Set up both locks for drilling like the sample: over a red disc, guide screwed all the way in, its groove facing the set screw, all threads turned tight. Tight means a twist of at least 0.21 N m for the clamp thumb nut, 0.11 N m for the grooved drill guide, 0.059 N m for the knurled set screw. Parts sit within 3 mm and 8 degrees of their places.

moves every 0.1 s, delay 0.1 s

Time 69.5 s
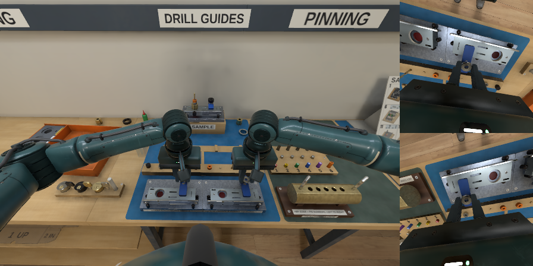C542 R533618325500600500400500500023e601562293 L482618325500600501400500501023e412571301 E500541

R500513500 L500513500
L500507500
R500501500
hold
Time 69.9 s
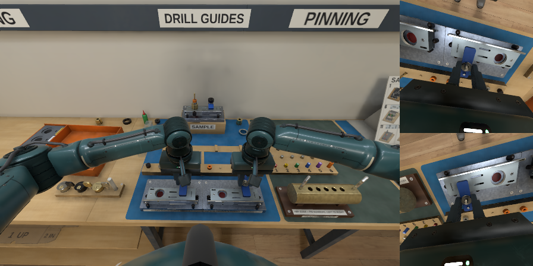C542 R533622325500600500400500500023e601564293 L482623326500600501400500501023e411572301 E500541

hold
R500500500500500500511 L500500500500500500511
hold
hold
hold
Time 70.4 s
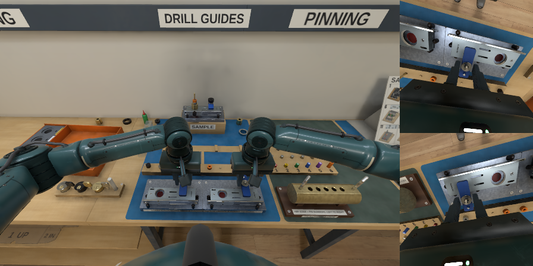C542 R533622325500600500400500500034e601564293 L482623326500600501400500501033e412572301 E500541

R500493500500500500506 L500492500500500500506
R500479500500499500500 L500478500500499500500
R501463502500495500500 L497463502501497500500
R501451505500490500500 L493452504502495501500e497474508
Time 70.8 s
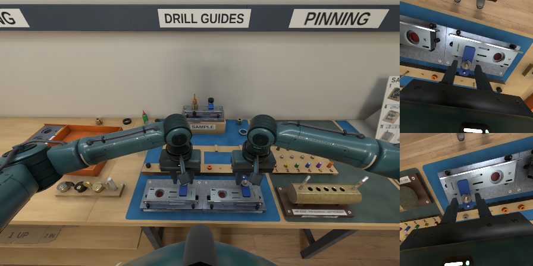C542 R533619325500600500400500499040e601563293 L482619325500600501400500500040e411571301 E500541

R503446511500486500500 L485448508502493502500e490461508
R506447518500483500500 L476450513502492503500e482454504
R510455527500483500500 L465460518503490503500e477460497
R513465536500484500500 L457471523504489502500e473474490
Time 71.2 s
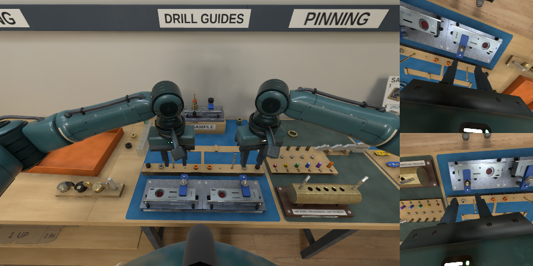C542 R534597329500600500402500481040e601553296 L476599329498600504400498491040e407556304 E500541

R513478538500487500500 L451483526503490502500e472486486
R511490533500491500500 L448492528503490502500
R508497522 L448497527504491502500
R504499510500499499500 L449499527504492502500
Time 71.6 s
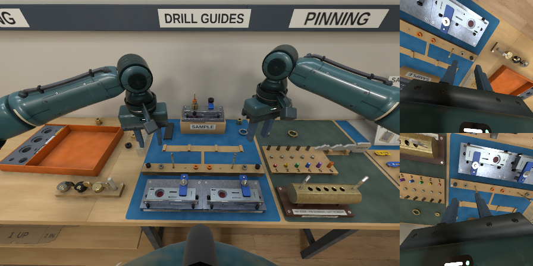C542 R539587343499600500407499463040e598548298 L457590339494599508403496476040e396549298 E500541

R501500502 L456500523503494502500
L466500518502496501500
L479500511501497501500
hold
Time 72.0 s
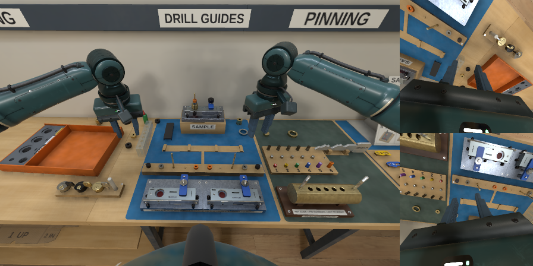C542 R540587346500600500408500462040e597547299 L438589348491599512406496467040e388548293 E500541

hold
hold
L500500500
hold
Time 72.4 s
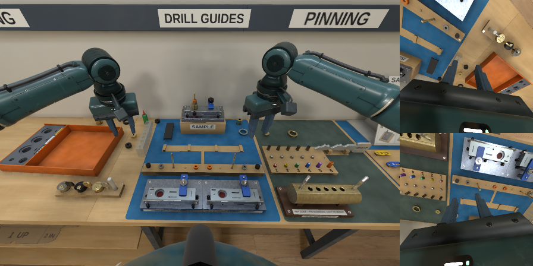C542 R540587346500600500408500462040e597547299 L436589349490599512406495465040e388548292 E500541

B501500506
B504501516
B506502529
B509503540
B511504551
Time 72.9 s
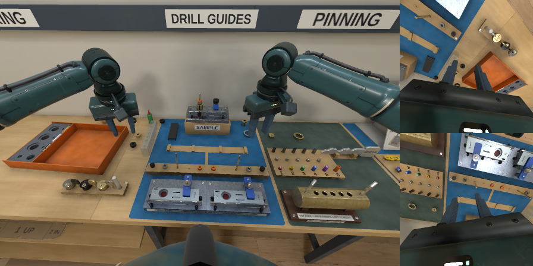C542 R540587346500600500408500462040e597547299 L436589349490599512406495465040e387548292 E500541

B513505560
B514505567
B516505573
B517506578
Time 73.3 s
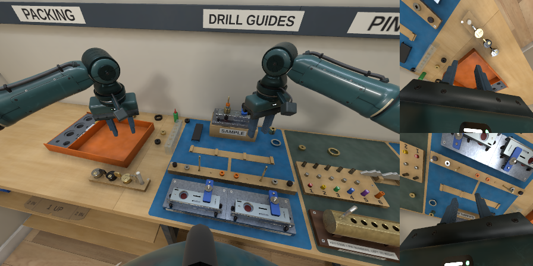C542 R540587346500600500408500462040e597547299 L436589349490599512406495465040e388548292 E500541

B517507581
B517507582
B517506580
B517506576
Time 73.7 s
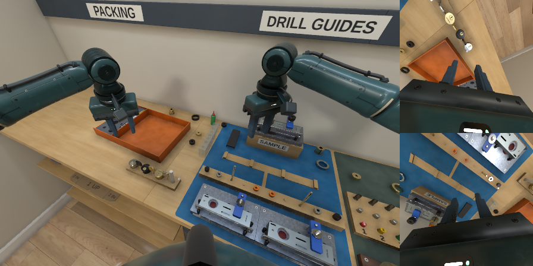C542 R540587346500600500408500462040e597547299 L436589349490599512406495465040e388548292 E500541

B515506571
B514505565
B512504557
B510503546
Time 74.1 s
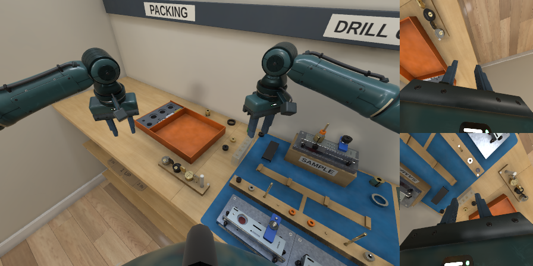C542 R540587346500600500408500462040e597547299 L436590349490599512406495465040e388548292 E500541

B508503535
B505502523
B502501512
hold
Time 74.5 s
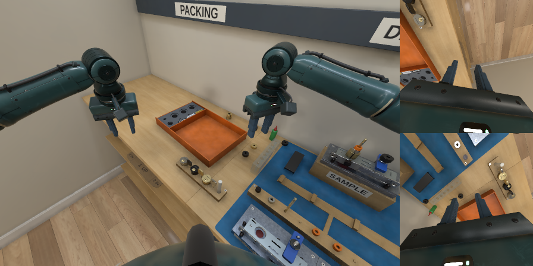C542 R540587346500600500408500462040e597547299 L436590349491599512406495465040e388548292 E500541

hold
hold
hold
R502510508500497500500
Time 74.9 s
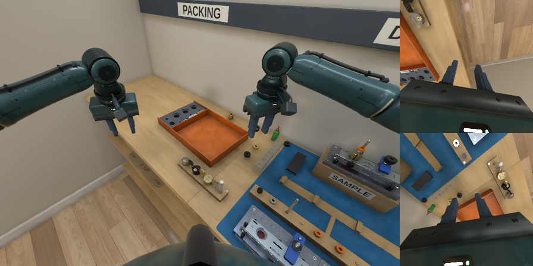C542 R540587346500600500408500462040e597547299 L436589349490599512406495465040e388548292 E500541

R505522517500494500500
R507534525500490500500
R509540530500486500500
R509544531500483500500
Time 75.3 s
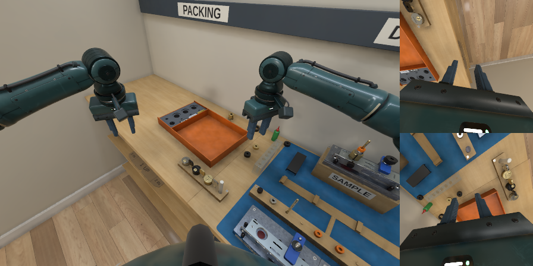C542 R542595352500600500411500454040e595551300 L436589349490599512406495465040e388548292 E500541

R508546530500483500500
R507547526501484500500
R506546520501486500500
R503539511501490500500
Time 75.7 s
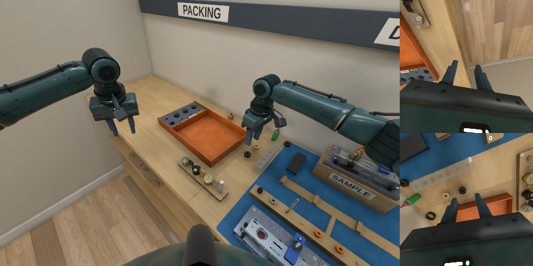C542 R545613364500600499424500435040e588558303 L436589349490599512406495465040e388548292 E500541

R501528505501494500500e493507502
R500515502501497500500e498503500
hold
hold
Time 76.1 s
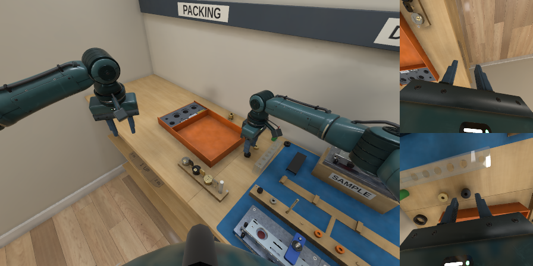C542 R546626367500600500431500427040e584562303 L436589349490599512406495465040e388548292 E500541

R500499500
hold
hold
R501511501 L489500502501497500500
R501522502 L476500505503494501500
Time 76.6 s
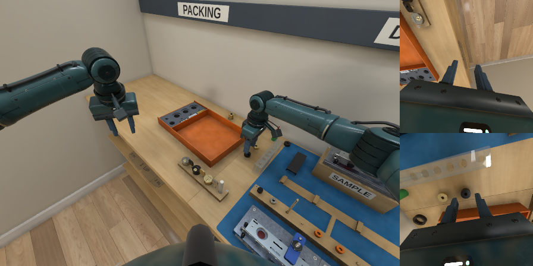C542 R546626368500600500431500427040e584562303 L436589350490599512406495465040e388548292 E500541

R500526501 L464501507504491501500
R500520500 L460501508505489502500
R500512500 L465500507504491501500
R500504500 L476499505503494501500
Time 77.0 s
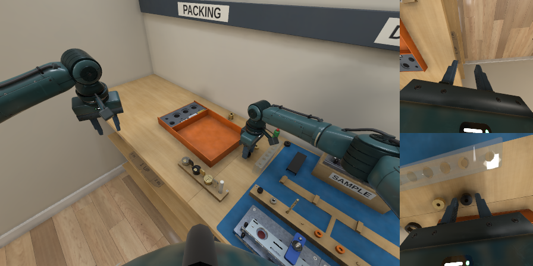C542 R546635368500600500431500427040e582566303 L421590352486598516412496452040e382548287 E500541

L487499502
hold
hold
hold
R500500500500500500477
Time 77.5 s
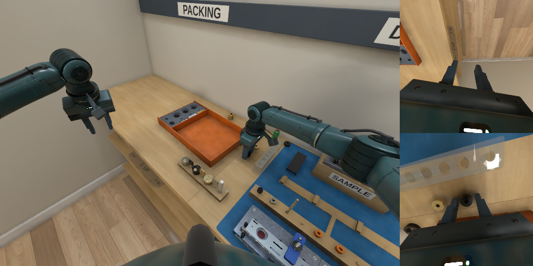C542 R546636368500600500431500427040e581567303 L416589353485597517414496449040e380548284 E500541

hold
hold
hold
hold
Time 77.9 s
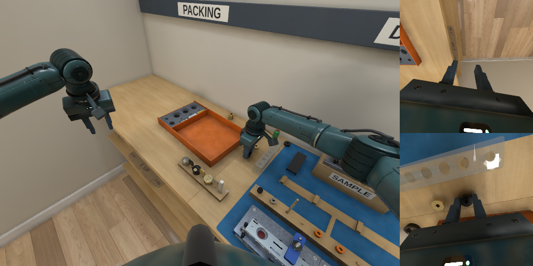C542 R546636368500600500431500427027e581567303 L416589353485597517414496449040e380548284 E500541

hold
R500491500500496500500
R500476500500488500500
R501458499500476501500
R501445498500464501500
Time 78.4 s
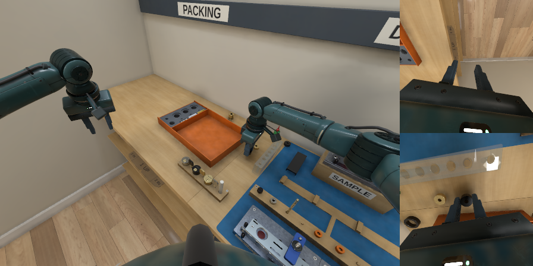C542 R546629368500600500440500420027e583565303 L416589353485597517414496449040e380548284 E500541

R502440495500455500500e515469500
R503442491500452500500e515468499
R505445486499451500500
R506447480499450500500
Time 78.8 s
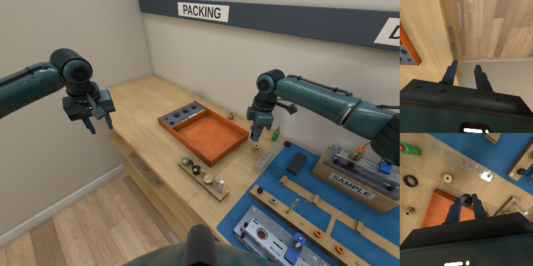C542 R547605365500600501500501400027e589553303 L416589353485597517414496449040e380548284 E500541

R509453471500451500500
R512461460500453500500
R514473457499461500500 L500500500
R512486462499473500500
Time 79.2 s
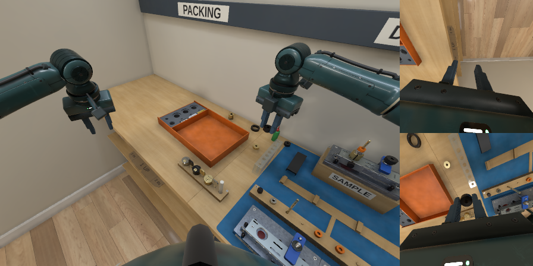C542 R552587351500600501564501423027e600545297 L416589353485597517414496449040e380548284 E500541

R508495475499486500500
R503500488499495500500
hold
hold
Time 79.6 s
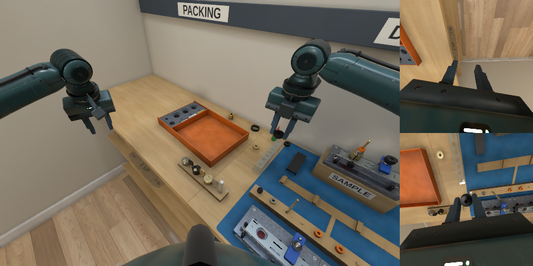C542 R554585342500600500577500436027e607545291 L416589353485597517414496449040e380548284 E500541

hold
B500500498
B500499491
B501498481
B501496471
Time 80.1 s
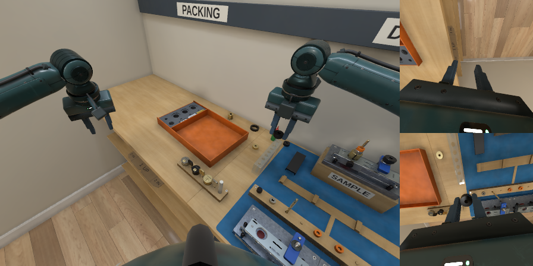C542 R554585342500600500577500436027e607545291 L416589353485597517414496449040e380548284 E500541

B501495461
B502494452
B502493444
B502492438
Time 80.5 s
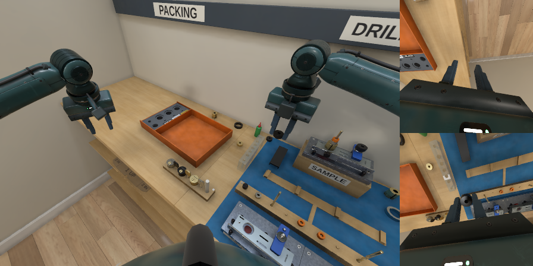C542 R554585342500600500577500436027e607545291 L416589353485597517414496450040e380548284 E500541

B502491431
B503491425
B503490421
B503490418
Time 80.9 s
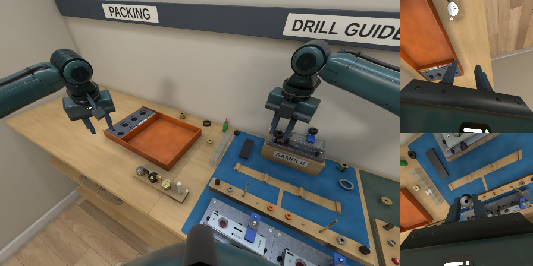C542 R554585342500600500577500436027e607545291 L416589353485597517414496449040e380548284 E500541

B503490417
B503490415
B503489416
B502490419
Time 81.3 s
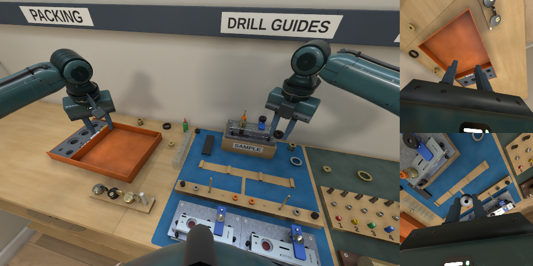C542 R554585342500600500577500436027e607545291 L416589353485597517414496449040e380548284 E500541

B502490423
B502491427
B503492432
B502493439
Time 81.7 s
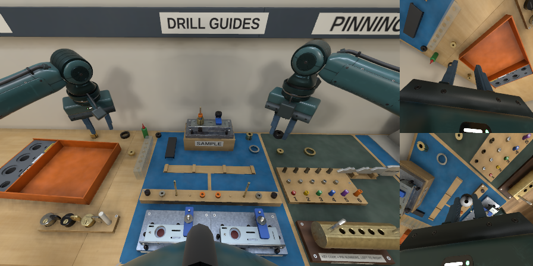C542 R554585342500600500577500436027e607545291 L416589353485597517414496449040e380548284 E500541

B502493447
B502494456
B502496465
B501497474
